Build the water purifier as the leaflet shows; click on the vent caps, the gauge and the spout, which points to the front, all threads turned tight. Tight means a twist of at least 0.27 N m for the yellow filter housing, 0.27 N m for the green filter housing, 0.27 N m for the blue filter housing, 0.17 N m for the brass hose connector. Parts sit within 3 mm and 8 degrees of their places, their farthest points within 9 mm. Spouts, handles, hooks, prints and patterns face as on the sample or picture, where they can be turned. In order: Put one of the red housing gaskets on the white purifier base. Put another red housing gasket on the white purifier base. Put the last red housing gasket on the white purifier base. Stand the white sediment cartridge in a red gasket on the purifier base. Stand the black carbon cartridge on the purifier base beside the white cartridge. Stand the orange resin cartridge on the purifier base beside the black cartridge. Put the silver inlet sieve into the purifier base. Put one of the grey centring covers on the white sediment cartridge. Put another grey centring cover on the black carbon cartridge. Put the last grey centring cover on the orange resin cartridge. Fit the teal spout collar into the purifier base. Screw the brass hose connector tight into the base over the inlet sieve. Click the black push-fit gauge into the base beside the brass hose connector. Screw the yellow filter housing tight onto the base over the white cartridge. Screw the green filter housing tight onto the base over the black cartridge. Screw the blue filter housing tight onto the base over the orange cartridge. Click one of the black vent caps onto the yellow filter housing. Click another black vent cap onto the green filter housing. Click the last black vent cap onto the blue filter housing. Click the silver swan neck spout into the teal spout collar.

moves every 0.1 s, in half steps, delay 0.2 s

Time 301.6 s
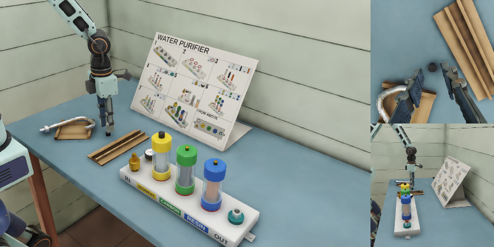C531 R439645488501600501560500420035e386507465

R502514500500498500500
R502522500
R502526500
R500522500
R500514500
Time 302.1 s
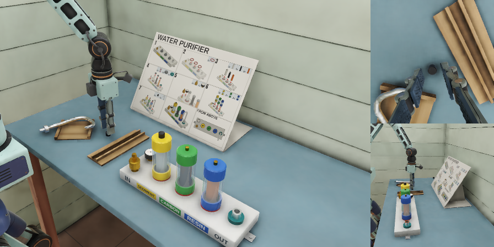C531 R439648488501600501560500420035e389510467

hold
hold
R500500500500500500473
hold
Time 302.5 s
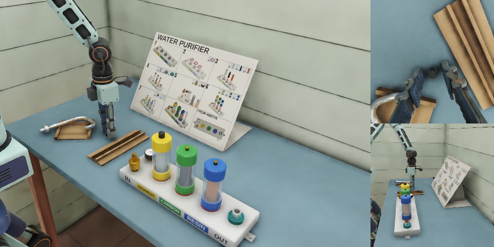C531 R439651488501600501560500420035e390511468

hold
hold
hold
hold
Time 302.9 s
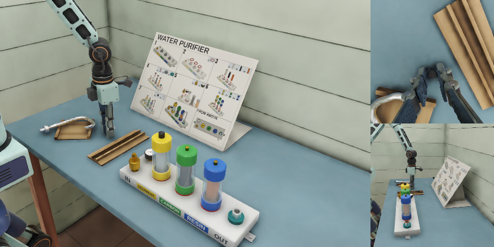C531 R439651488501600501560500420016e390511468

hold
hold
R500480500
R502460496
R514438483500496500500
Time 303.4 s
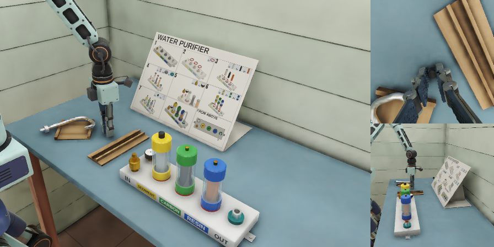C531 R439651488501600501560500420015e390511468

R529426471500494500500
R543426454500492502500e501468450
R554430441498490500500
R559440438498488500500
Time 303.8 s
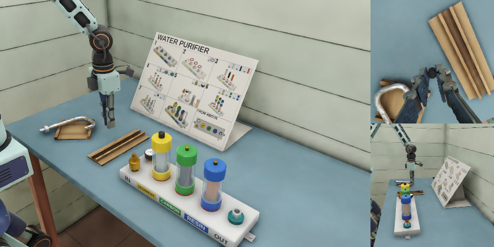C531 R442639485501600501562500422015e387504460

R565444432498484500500
R568448431498484500500
R563452432498484500500
R566452430498482500500
